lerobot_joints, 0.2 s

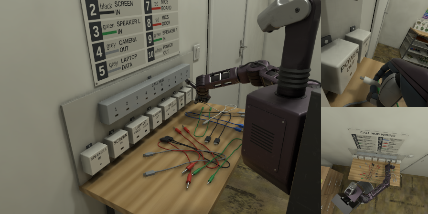R joints 95 23 -117 60 60 -63 130, 706 -198 910, 40 17 -90, 38 -92 -1, 0, tips 15 30 89, 16 47 92, 5 38 53, -9 35 47, -18 35 43. Torso joints 625. Base. Camera -294 518 1422, 82 -40 -40, -46 -89 -5
{"j1.pos": 94.6, "j2.pos": 22.6, "j3.pos": -116.9, "j4.pos": 60.3, "j5.pos": 60.0, "j6.pos": -63.2, "j7.pos": 129.6, "grip.pos": 0, "thumb_x.pos": 14.6, "thumb_y.pos": 29.9, "thumb_z.pos": 89.0, "index_x.pos": 15.6, "index_y.pos": 47.2, "index_z.pos": 91.8, "middle_x.pos": 5.4, "middle_y.pos": 37.6, "middle_z.pos": 53.1, "ring_x.pos": -8.8, "ring_y.pos": 35.1, "ring_z.pos": 47.1, "little_x.pos": -18.3, "little_y.pos": 35.0, "little_z.pos": 43.0, "t1.pos": 625.0, "forward.pos": 0.0, "left.pos": 0.0, "turn_left.pos": 0.0}

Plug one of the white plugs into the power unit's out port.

{"j1.pos": 93.4, "j2.pos": 20.6, "j3.pos": -116.3, "j4.pos": 56.4, "j5.pos": 59.9, "j6.pos": -62.1, "j7.pos": 128.6, "grip.pos": 0, "thumb_x.pos": 17.7, "thumb_y.pos": 51.0, "thumb_z.pos": 74.5, "index_x.pos": 20.7, "index_y.pos": 25.9, "index_z.pos": 74.1, "middle_x.pos": 5.4, "middle_y.pos": 37.1, "middle_z.pos": 53.7, "ring_x.pos": -9.0, "ring_y.pos": 35.3, "ring_z.pos": 47.0, "little_x.pos": -18.0, "little_y.pos": 35.0, "little_z.pos": 42.9, "t1.pos": 625.0, "forward.pos": 0.0, "left.pos": -0.1, "turn_left.pos": 0.0}
